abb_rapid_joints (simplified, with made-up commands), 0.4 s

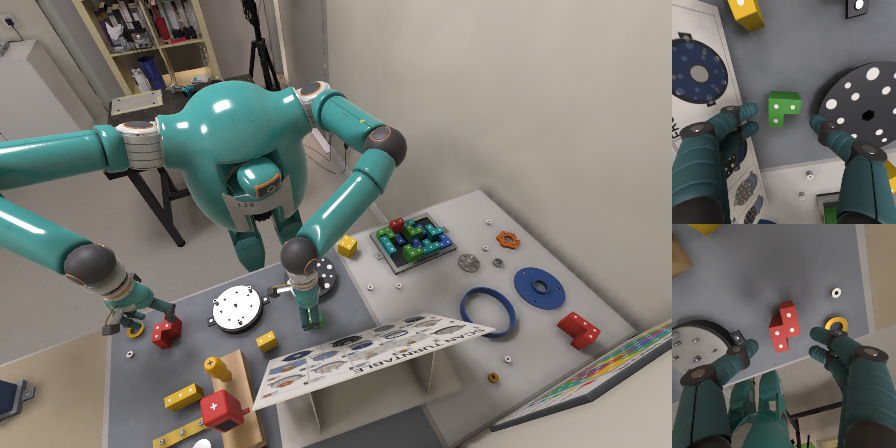R joints 113 91 -112 122 -81 68 -22, 376 -331 106, 1 -1 -100, -35 -94 1, 56, tips 0 -37 145, 12 36 146, -12 36 146. L joints 105 34 -93 83 -78 74 -127, 490 18 75, 0 0 -100, -97 26 0, 57, tips 0 37 145, 12 -36 146, -12 -37 147. Torso joints 476. Base. Camera 818 -41 787, -60 25 -76, 40 91 -2
T_ROB_R: MoveAbsJ [113.5,91.3,-111.8,122.3,-80.5,68.2,-22.2], v10, fine, tool0;
T_ROB_R: g_MoveTo 56.4;
T_ROB_R: Set_thumb [0.0,-37.4,145.2];
T_ROB_R: Set_index [11.5,36.2,146.5];
T_ROB_R: Set_middle [-11.5,35.9,146.3];
T_ROB_L: MoveAbsJ [105.5,34.1,-92.8,82.9,-78.2,74.0,-127.2], v10, fine, tool0;
T_ROB_L: g_MoveTo 56.7;
T_ROB_L: Set_thumb [0.0,37.4,145.5];
T_ROB_L: Set_index [11.5,-36.1,146.5];
T_ROB_L: Set_middle [-11.5,-36.7,147.0];
Set_torso [475.6];
Set_base [0.0,0.0,0.0];

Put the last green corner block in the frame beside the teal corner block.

T_ROB_R: g_MoveTo 56.7;
T_ROB_R: Set_thumb [0.0,-37.7,145.3];
T_ROB_R: Set_index [11.5,36.1,146.5];
T_ROB_R: Set_middle [-11.5,36.2,146.3];
T_ROB_L: MoveAbsJ [104.2,33.5,-93.3,82.6,-79.4,72.8,-127.0], v30, fine, tool0;
T_ROB_L: g_MoveTo 48.8;
T_ROB_L: Set_thumb [0.0,31.4,144.5];
T_ROB_L: Set_index [11.5,-32.1,145.5];
T_ROB_L: Set_middle [-11.5,-31.7,146.0];
